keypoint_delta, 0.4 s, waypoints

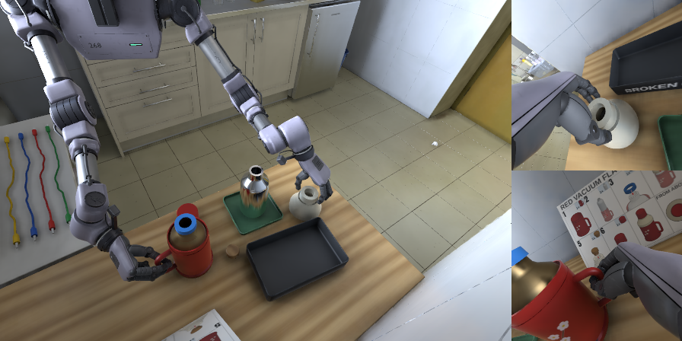R -185 688 288, 90 42 15, 16 1 -99, 0, tips 15 45 122, 21 52 125, 5 47 124, -12 43 56, -28 40 51. L 222 693 539, 0 100 0, -83 -1 56, 66, tips 15 -6 124, 24 -88 125, 5 -87 125, -12 -42 59, -28 -39 53. Base. Camera 776, 5 74 67, 100 -7 0

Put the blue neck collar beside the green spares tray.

R500500500t504521490i499487494m500490494r500500500l500500500 L499500500496501504508500496t501504500i500497500m500495500r500501507l500501507 B500500500
